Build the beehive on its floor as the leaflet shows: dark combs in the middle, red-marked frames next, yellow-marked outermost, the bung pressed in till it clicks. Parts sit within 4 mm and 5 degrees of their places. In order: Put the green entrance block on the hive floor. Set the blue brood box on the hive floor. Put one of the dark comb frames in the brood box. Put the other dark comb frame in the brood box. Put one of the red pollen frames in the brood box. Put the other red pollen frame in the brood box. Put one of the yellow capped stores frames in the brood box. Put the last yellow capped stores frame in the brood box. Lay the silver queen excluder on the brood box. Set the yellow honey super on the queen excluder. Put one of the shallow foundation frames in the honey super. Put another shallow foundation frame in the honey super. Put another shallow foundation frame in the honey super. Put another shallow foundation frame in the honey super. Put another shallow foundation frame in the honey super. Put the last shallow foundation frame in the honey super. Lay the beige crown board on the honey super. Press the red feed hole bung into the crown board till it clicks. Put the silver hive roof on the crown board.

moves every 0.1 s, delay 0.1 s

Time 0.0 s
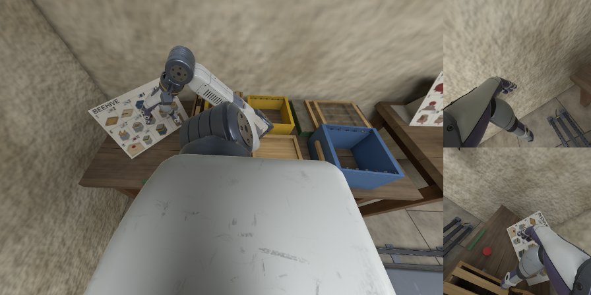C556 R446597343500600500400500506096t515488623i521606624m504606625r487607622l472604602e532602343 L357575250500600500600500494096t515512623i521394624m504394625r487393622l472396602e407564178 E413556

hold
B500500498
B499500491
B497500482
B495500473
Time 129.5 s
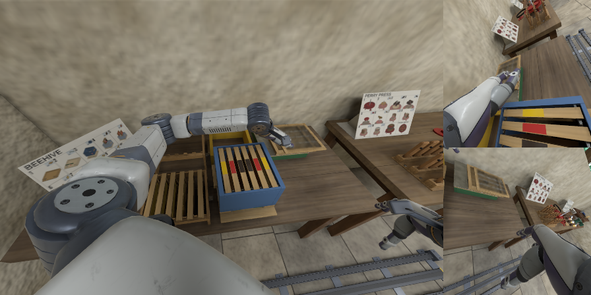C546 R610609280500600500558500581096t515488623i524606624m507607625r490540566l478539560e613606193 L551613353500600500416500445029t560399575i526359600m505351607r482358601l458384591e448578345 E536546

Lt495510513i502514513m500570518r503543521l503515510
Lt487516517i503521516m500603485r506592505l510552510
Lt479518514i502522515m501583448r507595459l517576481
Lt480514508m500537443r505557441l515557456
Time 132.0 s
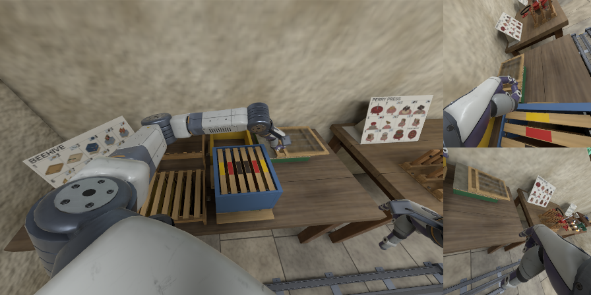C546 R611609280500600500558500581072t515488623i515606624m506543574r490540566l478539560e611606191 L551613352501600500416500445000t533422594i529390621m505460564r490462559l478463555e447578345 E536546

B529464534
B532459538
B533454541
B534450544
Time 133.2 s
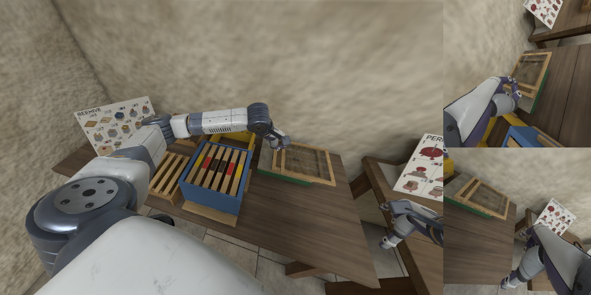C546 R610609280500600500558500581072t515488623i515606624m506543574r490540566l478539560e609606192 L551613353500600500416500445000t533422594i529390621m505460564r490462559l478463555e446578347 E536546

B518434549
B514437547
B511440544
B509444541
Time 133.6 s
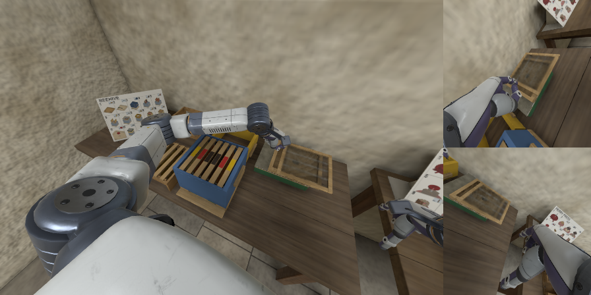C546 R610609280500600500558500581072t515488623i515606624m506543574r490540566l478539560e613606193 L551613353500600500416500445000t533422594i529390621m505460564r490462559l478463555e447578345 E536546

B507449537
B505454534
B502460530
B501466526
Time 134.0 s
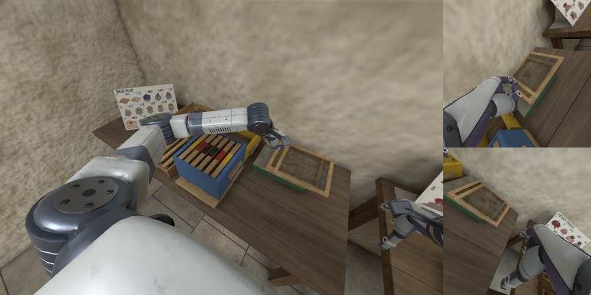C546 R610609280500600500558500581072t515488623i515606624m506543574r490540566l478539560e613606193 L551613353500600500416500445000t533422594i529390621m505460564r490462559l478463555e447578345 E536546

B501472522
B500478517
B500484512
B500491507
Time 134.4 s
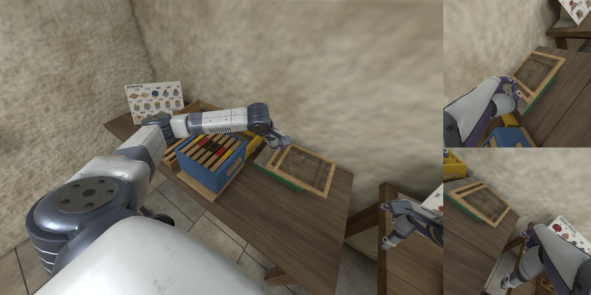C546 R610609280500600500558500581072t515488623i515606624m506543574r490540566l478539560e612606193 L551613353500600500416500445000t533422594i529390621m505460564r490462559l478463555e447578346 E536546

hold
hold
hold
hold
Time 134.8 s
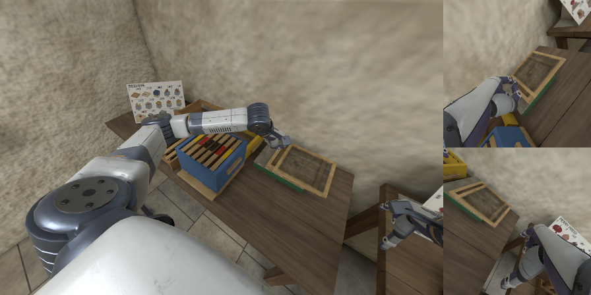C546 R611609280500600500558500581072t515488623i515606624m506543574r490540566l478539560e614606193 L551613353500600500416500445000t533422594i529390621m505460564r490462559l478463555e448578345 E536546

hold
hold
hold
hold
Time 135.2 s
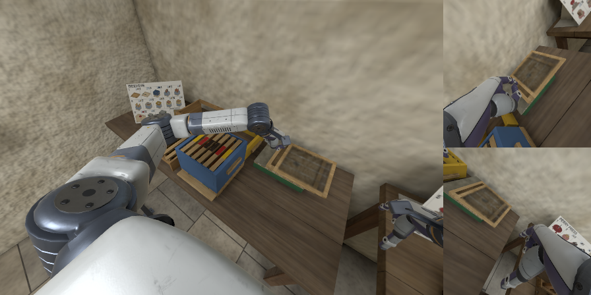C546 R610609280500600500558500581072t515488623i515606624m506543574r490540566l478539560e613606193 L551613353500600500416500445000t533422594i529390621m505460564r490462559l478463555e447578345 E536546

hold
E499500
E486500
E458500
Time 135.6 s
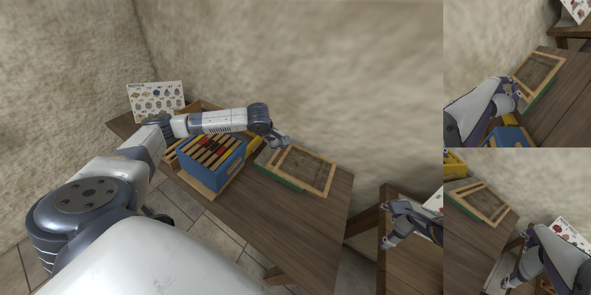C546 R610609280500600500558500581072t515488623i515606624m506543574r490540566l478539560e613606193 L550613353500600500416500445000t533422594i529390621m505460564r490462559l478463555e447578345 E535546

E424500
E399500
E390500
E402500
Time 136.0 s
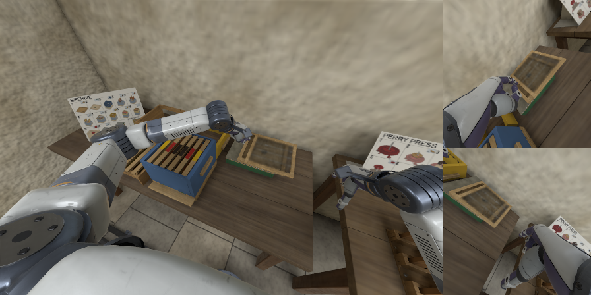C546 R588609312500600500530500596072t515488623i515606624m506543574r490540566l478539560e618606230 L509613362500600500438500422000t533422594i529390621m505460564r490462559l478463555e413578323 E517546

E432500
hold
hold
hold
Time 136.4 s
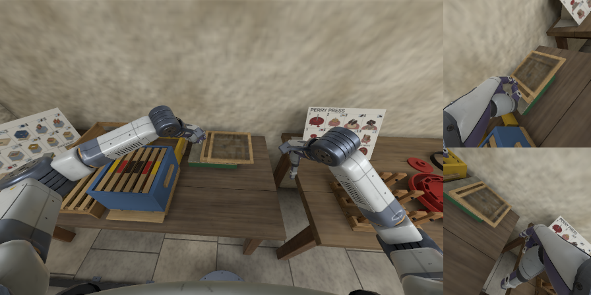C546 R560609334500600500501500600072t515488623i515606624m506543574r490540566l478539560e613606264 L470613360500600500463500407000t533422594i529390621m505460564r490462559l478463555e390578294 E501546

hold
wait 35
R500501502 L500501501
R499504510500500501500 L501503505499497500500
R497508521500500502500 L502507511498493499500
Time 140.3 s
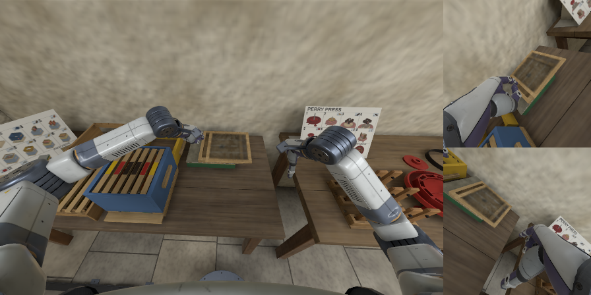C546 R559609335500600500500500600072t515488623i515606624m506543574r490540566l478539560e612606265 L468613359500600500463500407000t533422594i529390621m505460564r490462559l478463555e389578293 E500546

R496514535500501504500 L503512519497489499500
R495518547501502505500 L503516524497485499500
R494520552501502505500 L504518527496483499500
R494521554501501505500 L504518527496483498500
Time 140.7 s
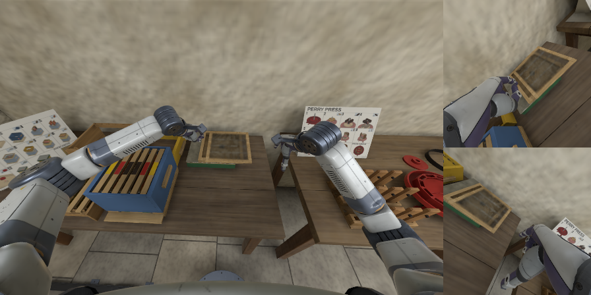C546 R558614348495600500502500600072t515488623i515606624m506543574r490540566l478539560e607608270 L469617366502600496477497403000t533422594i528390621m505460564r490462559l478463555e395580297 E500546

R494521554501501505500 L504517527496483498500
R494521554501501505500 L504517528496483499500
R494520553501502505500 L504517528496483499500
R494521553502502505500 L504518527497483499500
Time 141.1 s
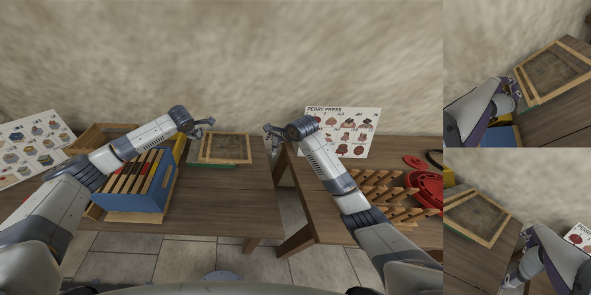C546 R555623370488599500503500600072t515488623i515606624m506543574r490540566l478539560e597609280 L471624377506599491502490400000t533422594i528390621m505460564r490462559l478463555e406583303 E500546

R494524553502501505500 L504521526497483499500
R495528549502501505500 L503525525497485499500
R495535544501502504500 L503531522498487499500e530503508
R496542538501502503500 L502537519498489499500
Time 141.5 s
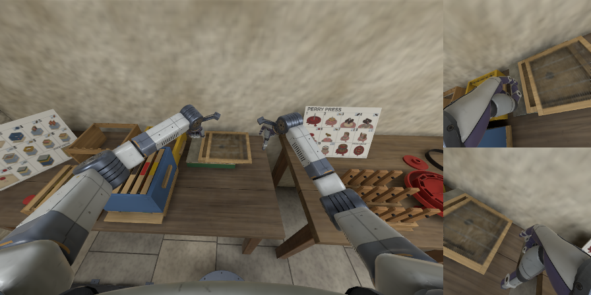C546 R552631389481598501504500600072t515488623i515606624m506543574r490540566l478539560e586606291 L473632387510599487523485404000t533422594i528390621m505460564r490462559l478463555e419585307 E500546

R496546531502501502500 L502540515499492500500
R497546524 L502541512499495500500
R498537517501501501500 L502533509500497500500
R499525512 L501523506500498500500
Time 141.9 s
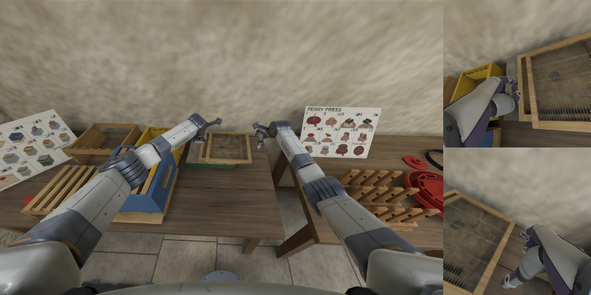C546 R550651405477597501505500600072t515488623i515606624m506543574r490540566l478539560e574602299 L474649395513598485536481409000t533422594i528390621m505460564r490462559l478463555e432588309 E500546

R500513506 L500511502501499500500
R500504502501500500500
L500500500
hold
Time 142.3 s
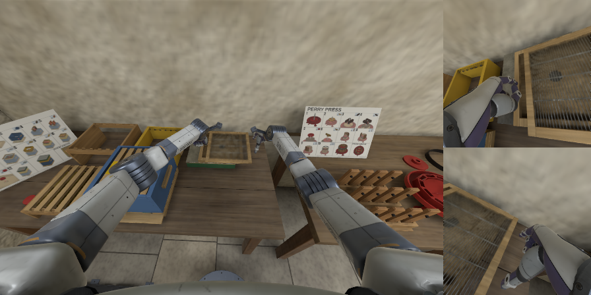C546 R550658408476597502506500600072t515488623i515606624m506543574r490540566l478539560e569599302 L474656396513598485538481409000t533422594i528390621m505460564r490462559l478463555e436589309 E500546

hold
hold
hold
R500500500
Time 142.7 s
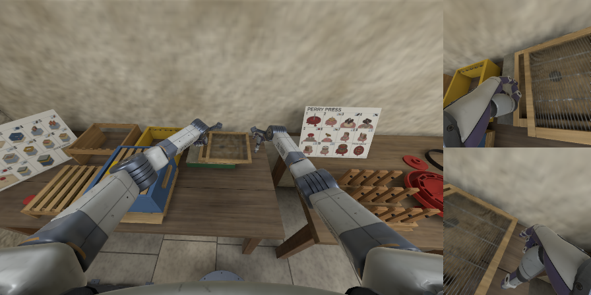C546 R550658408476597502506499600072t515488623i515606624m506543574r490540566l478539560e569599302 L474656396513598486538482409000t533422594i528390621m505460564r490462559l478463555e436589309 E500546

hold
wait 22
R498510500 L501509500
R496519500 L504518500
R492519501 L509519500
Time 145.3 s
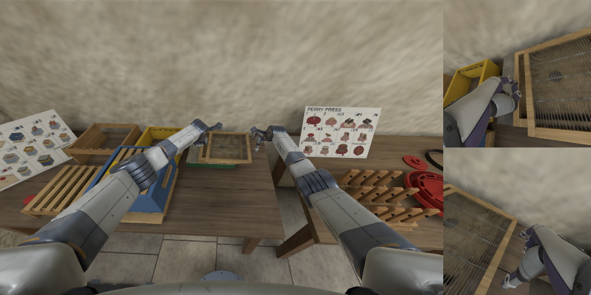C546 R550659408476597502506499600072t515488623i515606624m506543574r490540566l478539560e569599302 L474657397513598486538482409000t533422594i528390621m505460564r490462559l478463555e437589309 E500546

R489511502 L512511500
R487505501 L515504499
R489501500 L515500497500501499500
R491498500501500501500 L515498497i501501501
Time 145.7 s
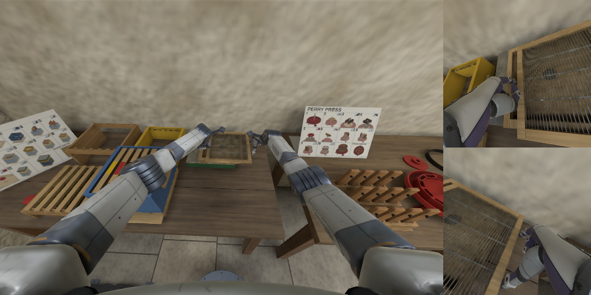C546 R546665409476597502506499600072t515488623i515606624m506543574r490540566l478539560e564597304 L479662396513598486538482409000t533422594i528390621m505460564r490462559l478463555e444590308 E500546

R490498501 L517498498501502499500i503502501
R490498501500500502500t506500501 L517498498501503498500i503504502
R489498501t508500501i504500501 L515498498i506506503
R490497501t510500501i506500501 L512497499i509507503
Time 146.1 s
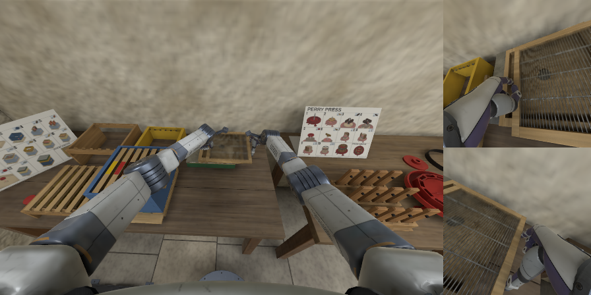C546 R544664409476597502506499600072t508488622i511606623m506543574r490540566l478539560e563597304 L482662396514598486539482410000t533422594i520383618m505460564r490462559l478463555e445591308 E500546

R491496501501499501500t512500501i507500501 L510495500i512508504
R492494501t514500501i508500501 L509493500i513510505
R492490500t515500500i509500501 L509490500i514512505
R491484499t516500500i509499501 L508484499i514514505
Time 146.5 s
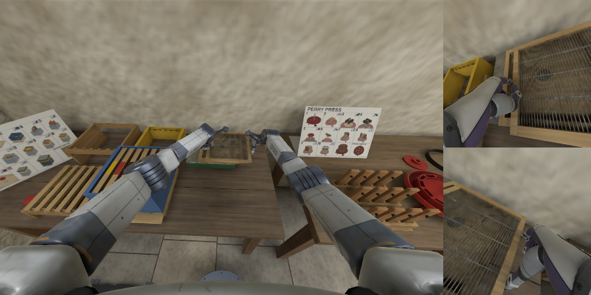C546 R544664409475597502506499600072t509488622i511606623m506543574r490540566l478539560e563597304 L482662395514598486539481410000t533422594i519381617m505460564r490462559l478463555e445590308 E500546

R490477497i509499501 L508476497i514515506e484494503
R489468489t513500500 L507468488i514515505
R487462479 L506463476i514516505
R484466464501498502500t515500500e528526472 L503466461i514517505
